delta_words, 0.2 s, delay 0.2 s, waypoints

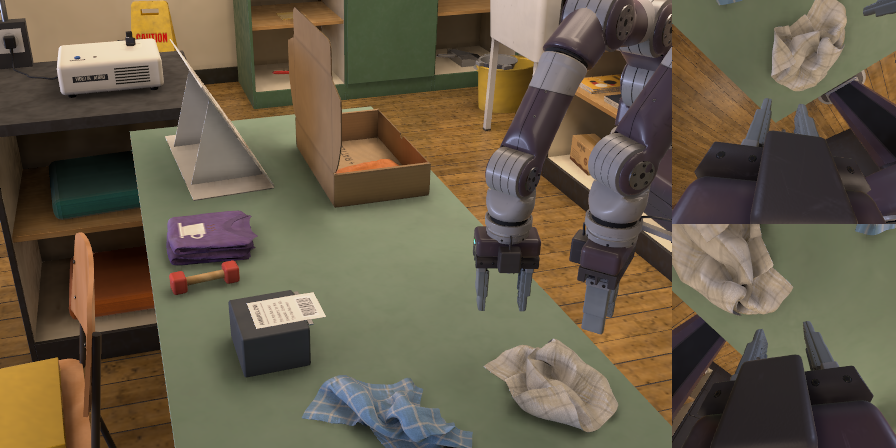R 256 711 1088, 1 100 2, -100 1 5, 53. L 351 628 923, 1 100 1, 53 -2 85, 35. Base. Camera 815, 0 47 89, 100 1 0

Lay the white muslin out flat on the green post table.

R left 6 down 10 near 20 ccw 14 tipright 1 close 8 L left 3 down 3 near 14 tipaway 2 cw 15 tipleft 2 open 2 B500501500
